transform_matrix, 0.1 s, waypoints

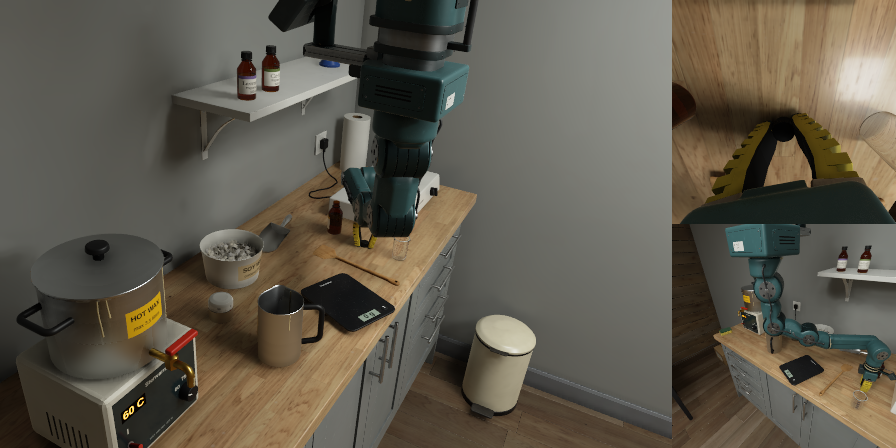R 216 -398 7, 0 0 -100, -96 -28 0, 20. Base. Camera -356 1047 890, 38 -80 -47, -88 -46 8
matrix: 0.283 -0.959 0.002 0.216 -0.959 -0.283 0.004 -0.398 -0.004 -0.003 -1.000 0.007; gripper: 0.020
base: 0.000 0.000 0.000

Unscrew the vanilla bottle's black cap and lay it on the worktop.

matrix: 0.283 -0.959 0.002 0.216 -0.959 -0.283 0.005 -0.398 -0.004 -0.003 -1.000 0.006; gripper: 0.048
